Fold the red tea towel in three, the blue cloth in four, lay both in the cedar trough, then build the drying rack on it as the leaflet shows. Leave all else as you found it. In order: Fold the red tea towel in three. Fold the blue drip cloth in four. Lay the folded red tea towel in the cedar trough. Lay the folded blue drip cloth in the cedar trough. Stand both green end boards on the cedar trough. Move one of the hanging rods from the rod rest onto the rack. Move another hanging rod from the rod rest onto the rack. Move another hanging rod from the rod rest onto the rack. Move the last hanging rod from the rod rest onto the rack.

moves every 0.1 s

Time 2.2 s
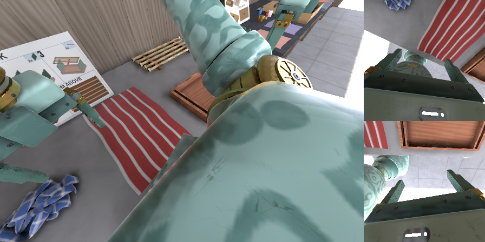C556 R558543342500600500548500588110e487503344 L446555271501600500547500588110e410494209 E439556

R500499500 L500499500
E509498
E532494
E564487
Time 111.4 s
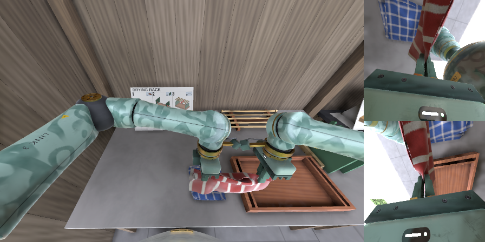C544 R564608290500598479500521598005e626551265 L516608291500598480500480402003e444547307 E500544

B499493500
B499487500
B499480500
B498474500
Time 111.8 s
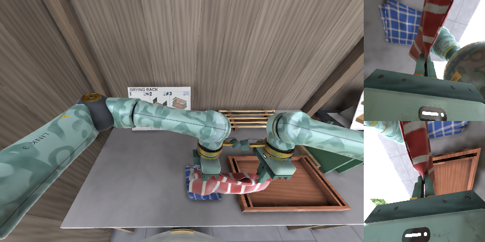C544 R565608290501598479500521598005e625551265 L516608291500598480500480402003e443547308 E500544

B498469500
B498465500
B497461500
B496457500
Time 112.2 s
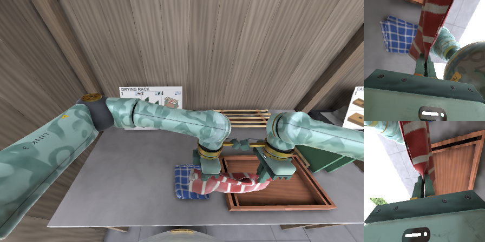C544 R565608290501598479500521598005e624551265 L516608291500598480500480402003e443547307 E500544

B497454501
B497451501
B496450500
B496450500
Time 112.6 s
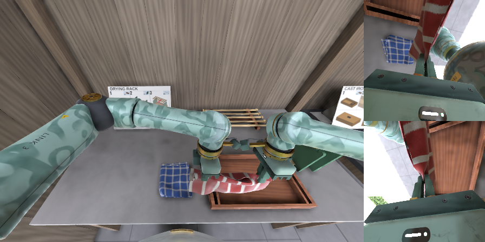C544 R564608290500598479500521598005e623551265 L516608291500598480500480402003e442547307 E500544

B497450501
B497451501
B497453500
B497455500
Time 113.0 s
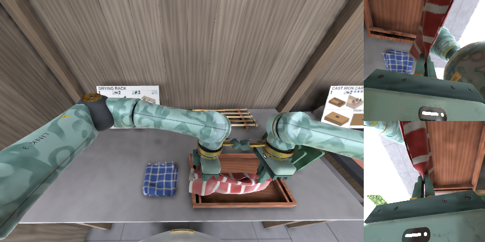C544 R564608290500598479500521598005e624551265 L516608291500598480500480402003e442547307 E500544

B497459500
B497463500
B497468500
R499498500500500500500 B498473501
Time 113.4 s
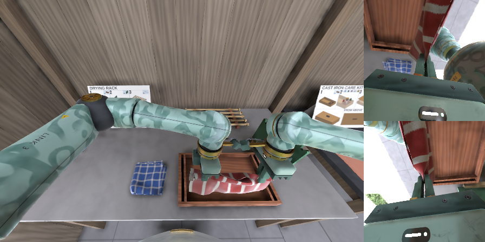C544 R564608290500598479500521598005e624551265 L516608291500598480500480402003e443547308 E500544

B499479501
B499485500
B499491500
R498499499
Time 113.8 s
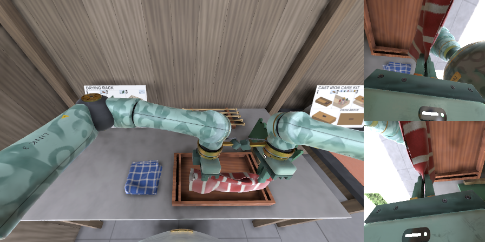C544 R564608290500598479500521598005e626551265 L516608291500598480500480402003e444547307 E500544

hold
hold
hold
hold
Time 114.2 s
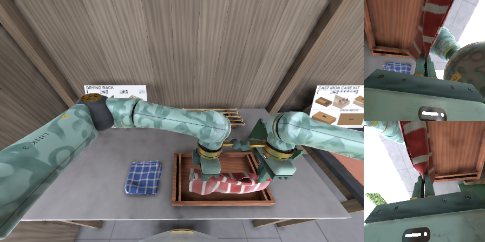C544 R564608290500598479500521598005e626551265 L516608291500598480500480402003e444547307 E500544

hold
hold
hold
hold
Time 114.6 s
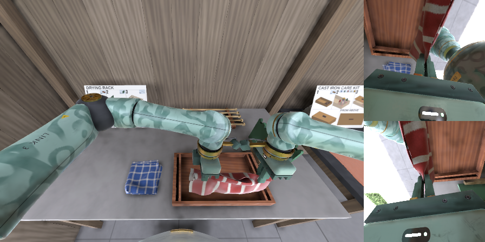C544 R564608290500598479500521598005e626551265 L516608291500598480500480402003e444547307 E500544

hold
hold
hold
hold
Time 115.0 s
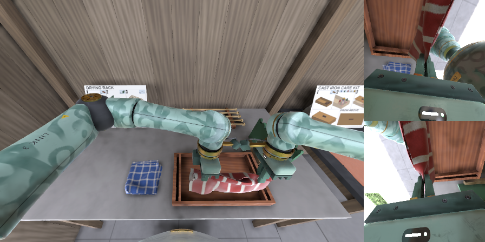C544 R564608290500598479500521598005e626551265 L516608291500598480500480402003e444547307 E500544

hold
hold
R502519503 L502519503
R504539507 L504539506
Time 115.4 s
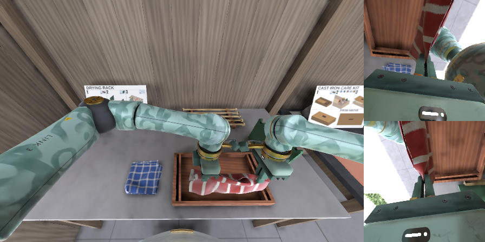C544 R565614291500598479500521598005e626553265 L517613292500598479500479402003e445549307 E500544

R504547508501500500500 L504548507
R503543508503500500500 L502544507502501500500
R501538511504500500500 L501539511504501500500
R500534517506500500500 L500534518506500499500
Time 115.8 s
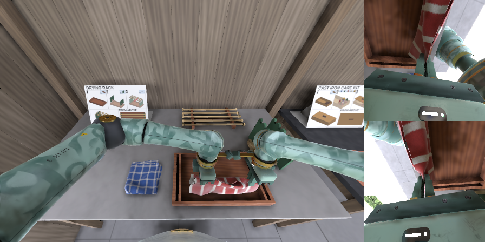C544 R566631296500598482500518598005e624561265 L518631296499598482500482402003e447561304 E500544

R500530527507500500500 L499529527507500499500
R500526533508500500500 L499526533508500500500
R500525534510500500500 L499525534510500500500
R500526532512500500500 L500525532511500500500
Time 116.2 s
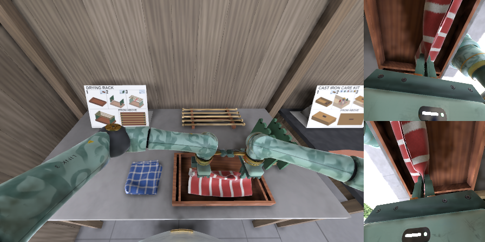C544 R566643308500600493500507600005e619568267 L518643309500600494500494400003e449568301 E500544

R500527530512500500500 L500526530512500500500
R500527530512500500500 L500527530512500500500
R499527530512500500500 L500527530512500499500
R499524528511500500500 L500524528511500499500
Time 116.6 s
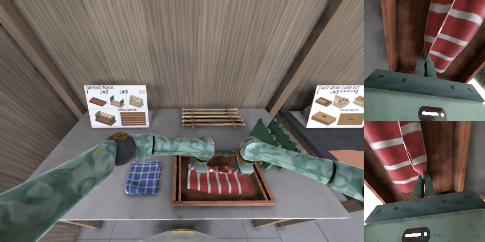C544 R566655321500600509500491600005e615575268 L518654321500600509500509400003e452573298 E500544

R500514518508499500500 L499514518508500500500
R500505507 L500504507
hold
hold
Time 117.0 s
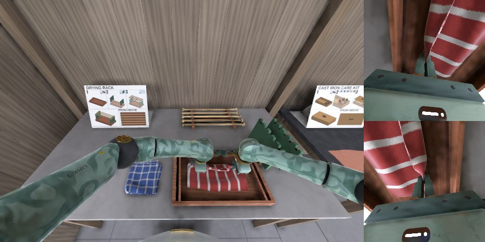C544 R566657324500599514500486599005e613577269 L518657324500599514500514401003e454575297 E500544

hold
hold
L499499500
R499498501 L499499501
hold
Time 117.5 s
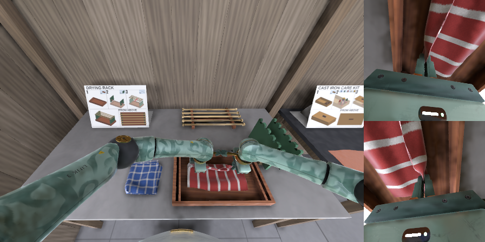C544 R566657324500599514500486599005e613577269 L517657325500599514500514401003e454575297 E500544

hold
hold
hold
R500499500500501500519 L500499499500500499521
hold
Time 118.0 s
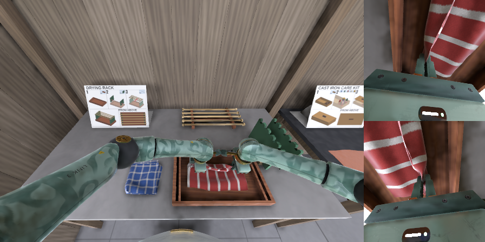C544 R566657325500599514500486599022e613577269 L518657324500599514500514401015e454575297 E500544

L499499500500500500500
hold
hold
hold
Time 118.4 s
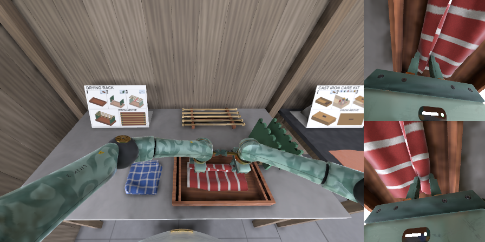C544 R566657325500599514500486599024e613577269 L517657325500599514500514401024e453575297 E500544

R499499501 L500499501
R499499512 L500499511
R500495522500499500507 L500496520499500500506
R500479520496499500500 L500482519496500500500
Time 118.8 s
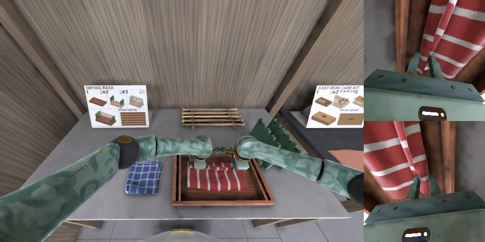C544 R566657329500599513500487599024e611578272 L517657329500599513500513401031e455575297 E500544

R498462510491500500513 L499466511493500500506
R487456500490500500500 L491457501491500500500
R474462492492500500515 L481461493491500500503
R461478486495500500500 L467476487494500500500
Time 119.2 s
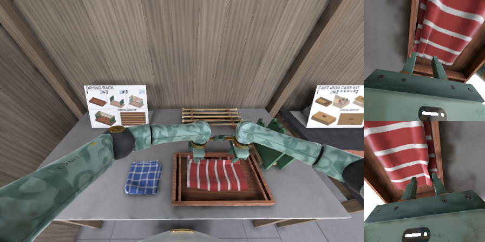C544 R561642331500600502500498600039e609572278 L514642330500600502500502400040e450568301 E500544

R451492483 L457492483
R446500481 L451501480
R446501481500500500505 L450503478499500500505
R447502480 L450504478
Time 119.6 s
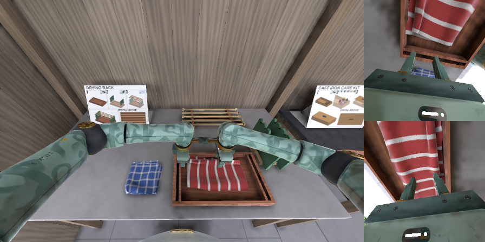C544 R540641323500600500500500600044e600575285 L496640323501600501500501400045e428567302 E500544

R447502481 L450504478
R447502482 L450504478
R447502481500500500504 L450504478500500501506
R448502481 L450504478
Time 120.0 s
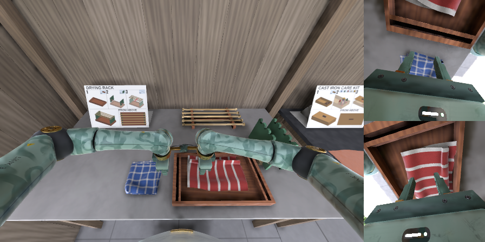C544 R518642316500600500500500600048e585579291 L475642314501600501500501400051e408567297 E500544

R448501482500500500503 L450504478
R447501482 L450504478
R447501482 L450503478499500501505
R447502481 L451503479
